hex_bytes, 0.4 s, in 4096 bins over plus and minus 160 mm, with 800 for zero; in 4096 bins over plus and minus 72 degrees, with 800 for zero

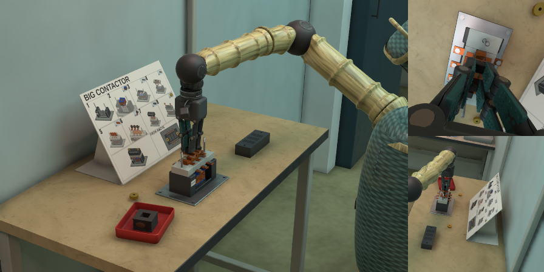R -27 789 1742, 0 100 0, -86 0 51, 13. Camera 937, 1 40 92, 100 -1 0

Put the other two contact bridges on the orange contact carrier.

803812878800800800FFF
